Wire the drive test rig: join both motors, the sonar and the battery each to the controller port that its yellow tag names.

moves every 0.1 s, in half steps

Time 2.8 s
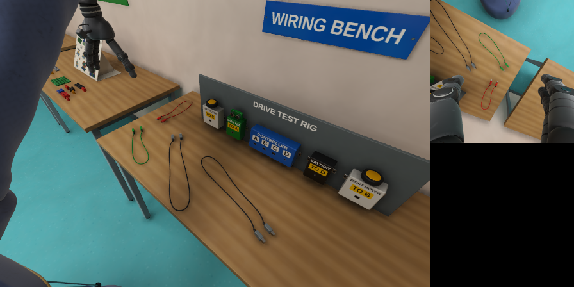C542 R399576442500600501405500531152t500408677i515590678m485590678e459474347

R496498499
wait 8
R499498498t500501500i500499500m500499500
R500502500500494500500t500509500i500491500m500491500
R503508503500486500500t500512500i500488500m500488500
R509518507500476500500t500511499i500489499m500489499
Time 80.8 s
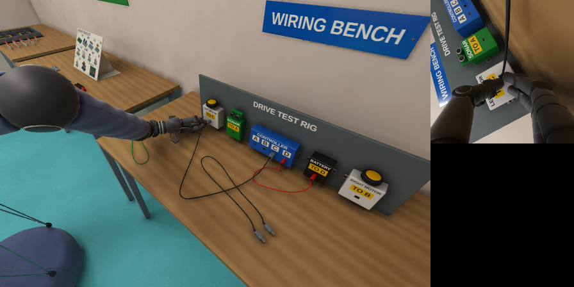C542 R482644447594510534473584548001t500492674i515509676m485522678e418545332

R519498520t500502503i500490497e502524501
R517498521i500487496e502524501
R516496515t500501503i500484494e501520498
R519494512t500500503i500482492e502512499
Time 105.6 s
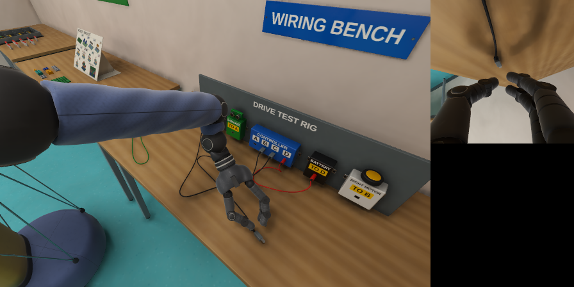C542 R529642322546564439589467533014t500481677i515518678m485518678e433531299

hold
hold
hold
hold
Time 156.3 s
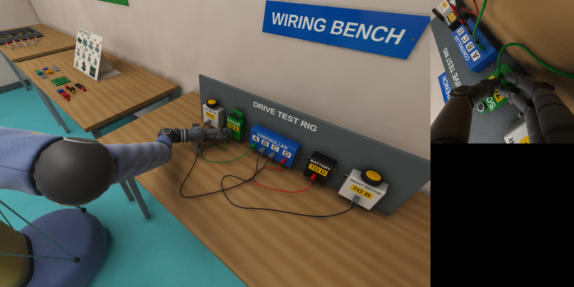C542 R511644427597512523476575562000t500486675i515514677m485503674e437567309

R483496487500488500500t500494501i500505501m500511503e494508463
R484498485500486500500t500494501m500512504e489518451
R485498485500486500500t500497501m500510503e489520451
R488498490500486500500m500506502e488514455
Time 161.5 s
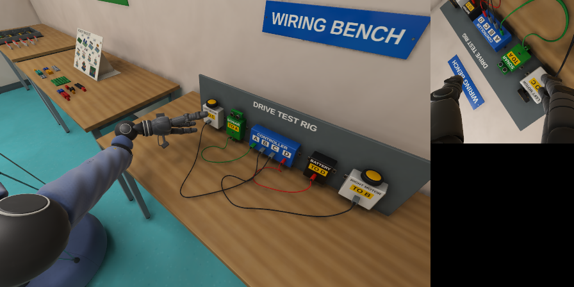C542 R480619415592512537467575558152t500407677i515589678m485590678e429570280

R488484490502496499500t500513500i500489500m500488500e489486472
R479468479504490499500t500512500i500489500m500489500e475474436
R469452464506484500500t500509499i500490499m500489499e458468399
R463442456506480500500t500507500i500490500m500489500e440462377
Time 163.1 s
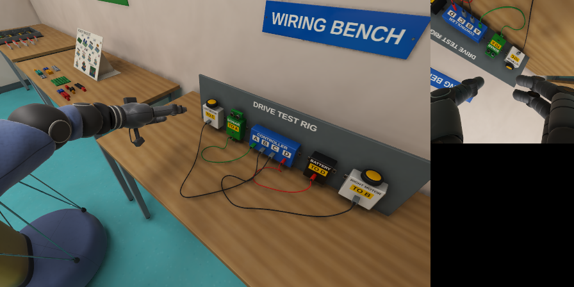C542 R462592391554544572417541538055t500454674i515532661m485530660e388555223

R512520510482510549500t500512485i500494499m500495500
R516528515480516546500t500510490i500495500
R519534522481522544500t500508495i500498500
R521540527480526542500t500506499
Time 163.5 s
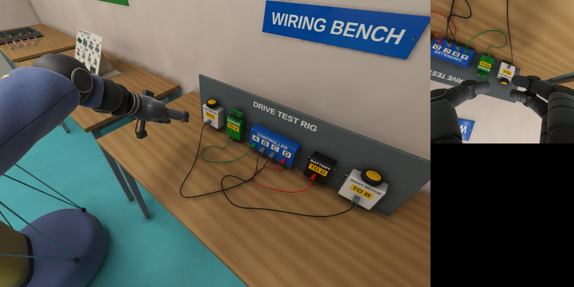C542 R466599393541568560411515544035t500468658i515525660m485525660e403548237

R526548532480528540500t500505500
R527552535481532538500t500501501
R529558537479534536500t500502500
R532562540480536534500e566470619
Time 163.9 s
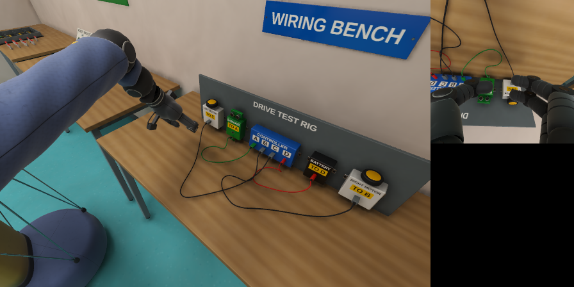C542 R472612399530586542422497562031t500472659i515525660m485525660e419542260

R535566543481538530500e560476623
R535566543482538528500e554488624
R535570543482540526500e548496628
R539574546481542524500e542484637
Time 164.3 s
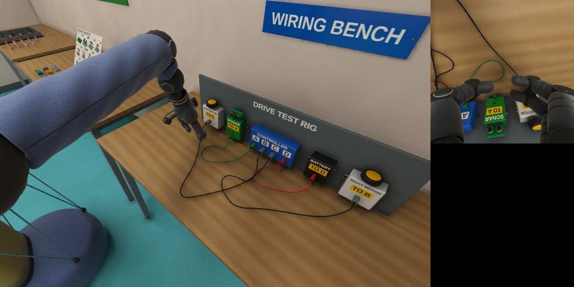C542 R480628408517596523445490583030t500473658i515525660m485525660e431538287

R540576549481542522500e535478645
R542574550482542520500e528494648
R539570545485538516500e521506643
R535564539486534513500e513514629
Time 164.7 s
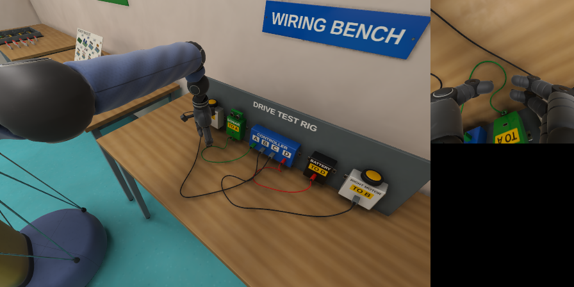C542 R490645418505600506474495597030t500473658i515525660m485525660e437535318

R525546530489526509500e507520600
R513528518494516505500e503512570
R506512508498508501500e500502537
hold
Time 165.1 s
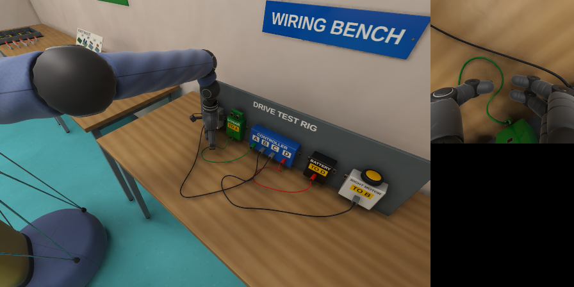C542 R494653423500600500488500599030t500473658i515525660m485525660e438537333

hold
hold
hold
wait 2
R498498499
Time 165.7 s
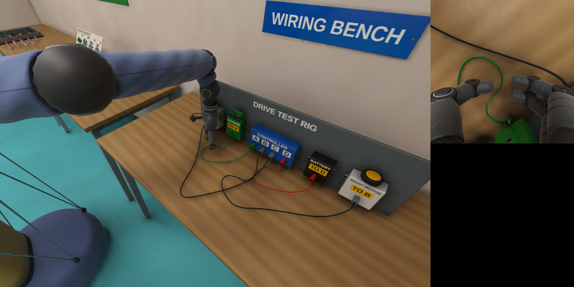C542 R494653423500600500488500599030t500473658i515525660m485525660e438536334

hold
R498496499
R498496499
hold
R498500499
R498510499
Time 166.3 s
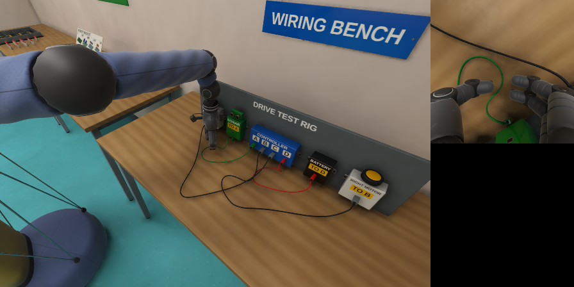C542 R494654423500600500488500599030t500473658i515525660m485525660e438537334

R496518499
R496520499
R498518499
R498516501
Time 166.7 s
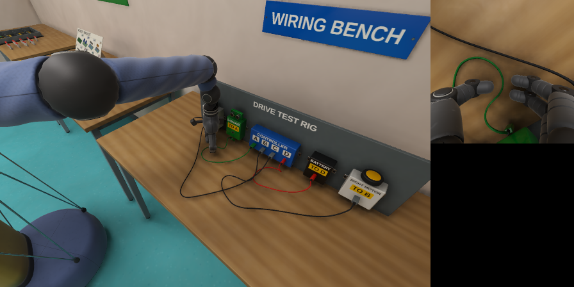C542 R494659423500600500488500599030t500473658i515525660m485525660e438540334

R498514501
hold
hold
Rt500502500i500498500m500498500
Rt500504500i500495500m500496500
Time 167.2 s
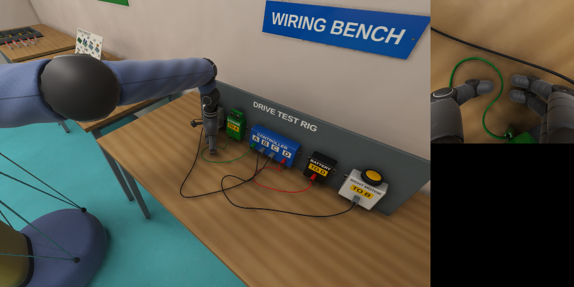C542 R494660423500600500488500599029t500474658i515525660m485524660e438541334

R498502499t500504500
Rt500504501i500496501m500496501
Ri500496501m500496501
Rt500503501i500496501m500496501
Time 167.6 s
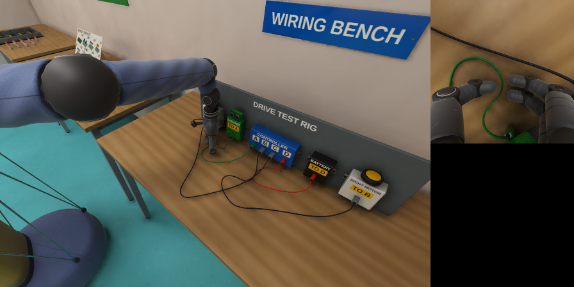C542 R494660423500600500488500599019t500478658i515520660m485520660e438541335

Rt500503500i500495500m500495500
Rt500504500i500495500m500495500
Rt500504500i500495500m500495500
Rt500504500i500495500m500496500
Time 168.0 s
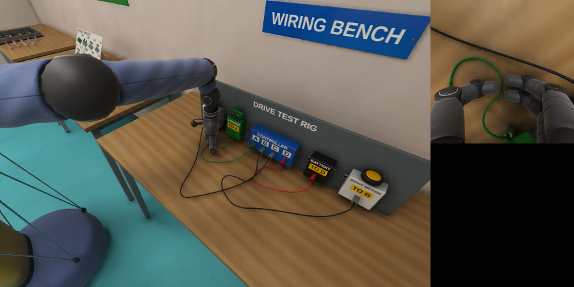C542 R494660423500600500488500599009t500482658i515514660m485514659e438541335

Rt500504500i500495500m500496500
Ri500496501m500496501
Rt500504501i500496501m500496501
Rt500504501m500496501
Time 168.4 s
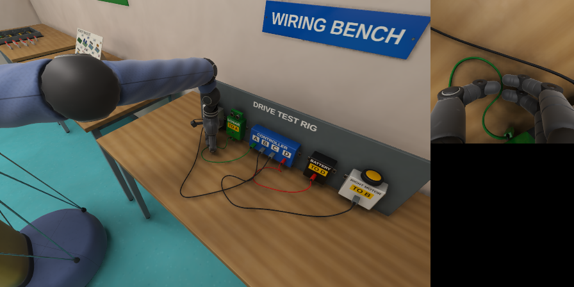C542 R494660423500600500488500599000t500486658i515509660m485509660e438541335

R497502497t500504500
Rt500504500i500499500
Rt500502499i500497499m500498499
Rt500505497i500494498m500495498
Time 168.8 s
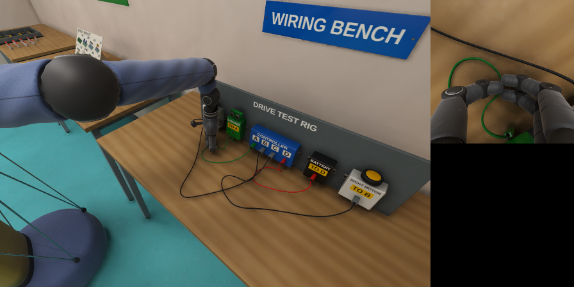C542 R494660423500600500488500599000t500490658i515507660m485507660e438541334

Rt500507495i500492496m500493496
hold
Rt500507496m500494497
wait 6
R497498497
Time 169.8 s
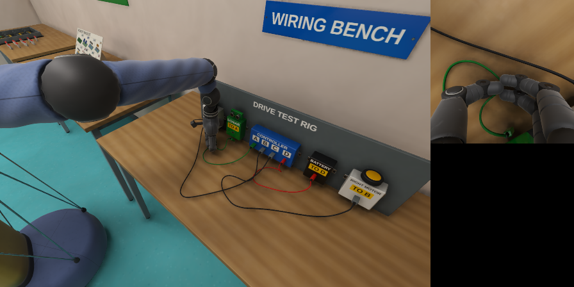C542 R494661423500600500488500599000t500491658i515505659m485505659e438541334

R496494493
R492488485
R488482478500496500500
R483480466500486500500i500493497
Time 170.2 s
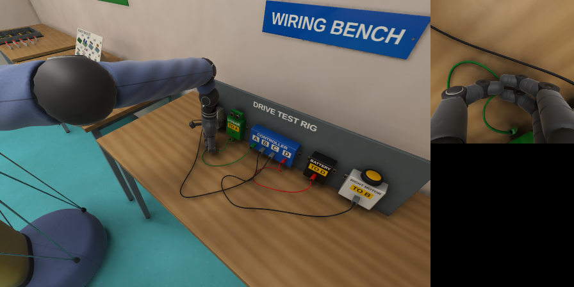C542 R493659419500600500486500599000t500491658i515505659m485505659e438540330

R478486454500478500500e498486462
R476492445500472500500m500494497
R473494440500466500500t500508495
R473496436499464502500m500494497
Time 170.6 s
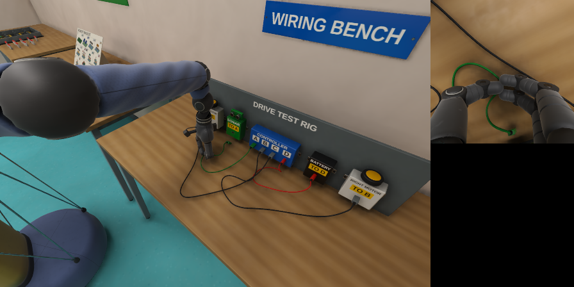C542 R488657406501600500463500593000t500491658i515504660m485505659e437536317

R473496436499464502500
R474498438500464500500i500493496
R474496438500464500500m500493496e489492445
R472496438499464502500
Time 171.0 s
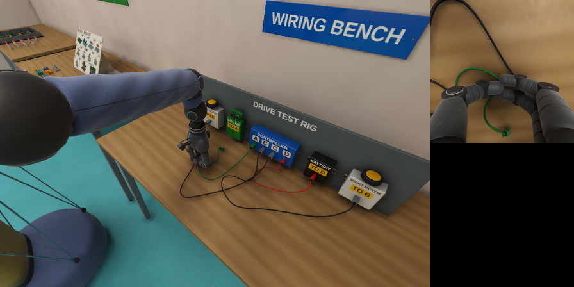C542 R482658392500600500439500579000t500491658i515504660m485505660e435534303

R472496440499464502500
R473498440500466500500
R475500443500468500500
R479502450500476500500
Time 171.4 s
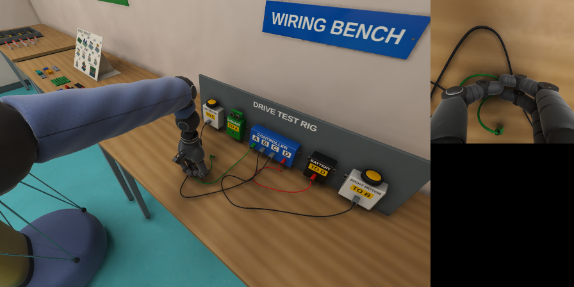C542 R478658381500600501422500563000t500491658i515504660m485505660e431534289

R484506462498486501500
R488506476498494501500
R491504487
hold
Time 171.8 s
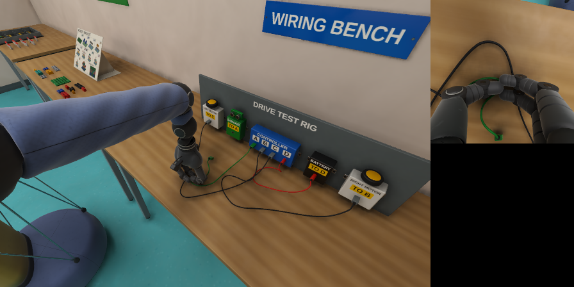C542 R475660375500600500418500558000t500491658i515504660m485505660e430535284

R497498497
hold
hold
R498496501
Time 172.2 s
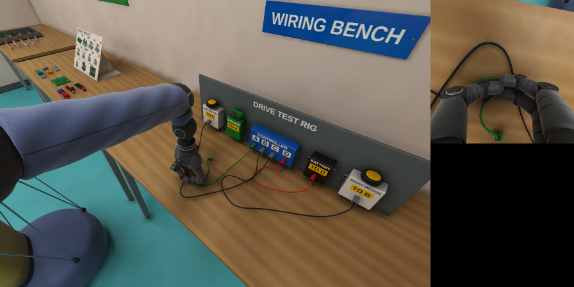C542 R475660374500600500419500558000t500491658i515504660m485505660e430535284

hold
R498496501
R497496503
hold
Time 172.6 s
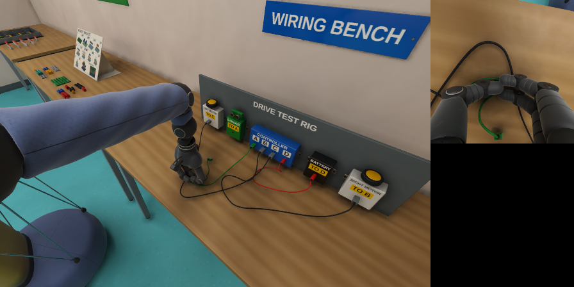C542 R475660375500600500419500558000t500491658i515504660m485505660e430535284

hold
R498496499
hold
Rt500507496i500495497m500495497
Rt500499498i500504499m500503499
Rt500488500i500515500m500515500
Rt500483502i500521501m500520501
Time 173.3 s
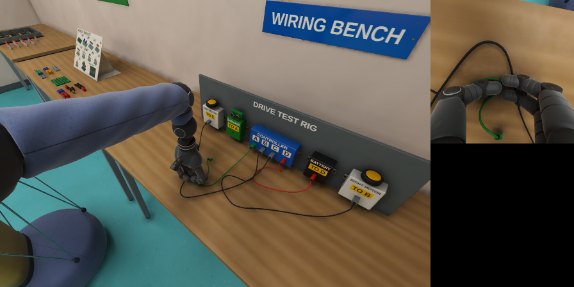C542 R475660375500600500419500558005t500485658i515512659m485512659e430535284

Rt500485502
hold
hold
hold
hold
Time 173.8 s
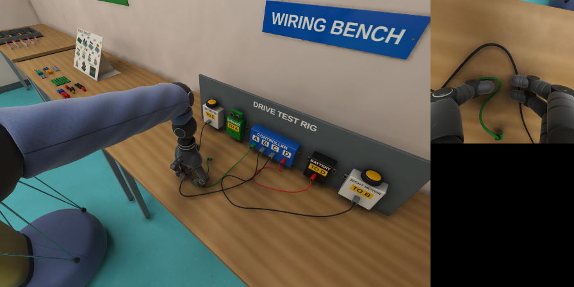C542 R475660375500600500419500558029t500473659i515525660m485525660e430535284

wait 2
R498494499
Re501496504
R496494501
R498492501
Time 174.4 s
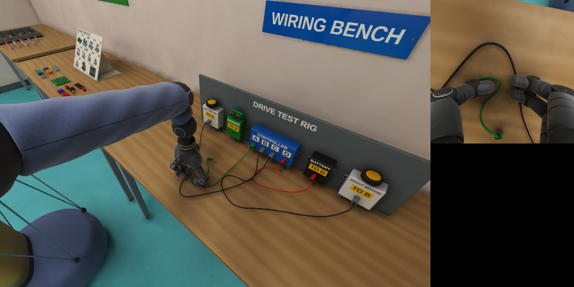C542 R475659375500600500419500558029t500473659i515525660m485525660e430534284

R498488499
R499480502
R500468506500496500500
R507460512500490500500
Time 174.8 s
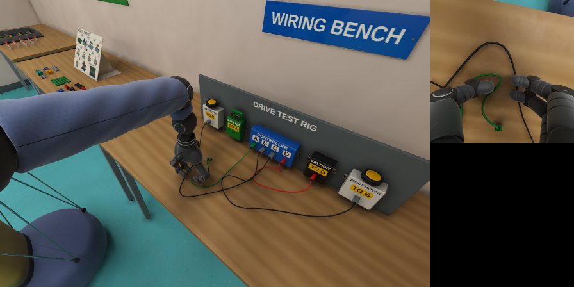C542 R476654375500600500417500556029t500473659i515525660m485525660e429533284

R518454526500482500500
R528458539500474500500
R536472550500464500500e515476563
R540486555500462500500
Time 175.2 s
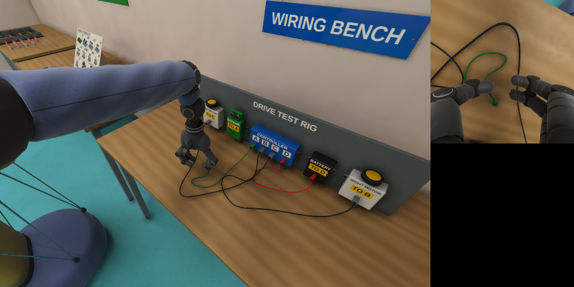C542 R483648384499600500407500536029t500473659i515525660m485525660e431528293

R540494555501466498500
R533502545501474498500
R522500531501486498500
R512498518501494498500
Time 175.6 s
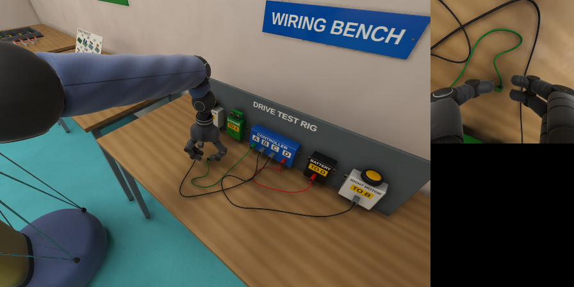C542 R490648393500600500402500521029t500473659i515525660m485525660e434527305

hold
R498498501
hold
hold
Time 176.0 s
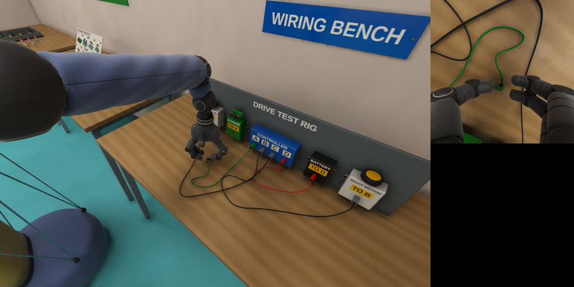C542 R490648394500600500402500520029t500473659i515525660m485525660e434527306

R515498500500502500500
R529500500500506500500
R531506501500508500500
R525510501
